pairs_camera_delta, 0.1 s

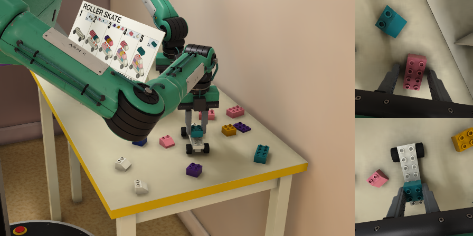R 52 30 1536, -1 88 47, 99 -5 13, 30. L -18 -99 1866, -3 88 47, -100 -2 -3, 54. Base. Camera 799, 3 -88 -47

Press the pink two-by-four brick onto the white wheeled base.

R: position x=+0 y=+3 z=+1 rotation rx=+0.0 ry=+0.2 rz=+0.1 grip=-10 | base forward=+0 left=+0 turn_left=+0.0
